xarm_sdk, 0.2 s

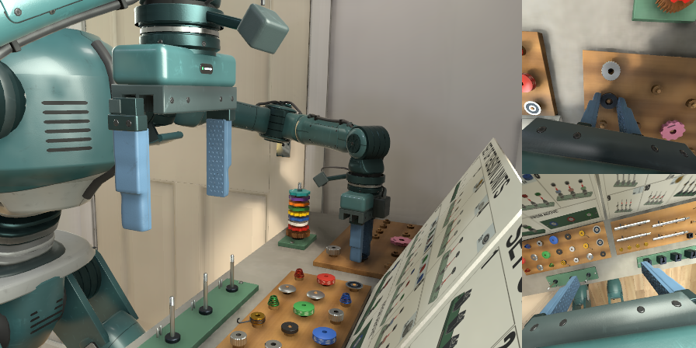R 379 -174 235, 0 0 -100, 0 -100 0, 110. L 441 323 27, -1 0 -100, 20 98 0, 29. Base. Camera 589 -485 326, -40 90 -19, 91 41 2
right.set_servo_cartesian([378.6, -173.6, 234.9, -180.0, 0.0, 0.0])
right.set_gripper_position(850)
left.set_servo_cartesian([440.7, 323.1, 27.1, -179.9, -0.5, 168.6])
left.set_gripper_position(227)
base.move(0.0, 0.0, 0.0)

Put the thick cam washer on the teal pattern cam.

left.set_servo_cartesian([440.7, 323.2, 27.3, -179.9, -0.4, 168.6])
left.set_gripper_position(129)
base.move(-0.1, 0.0, 0.0)
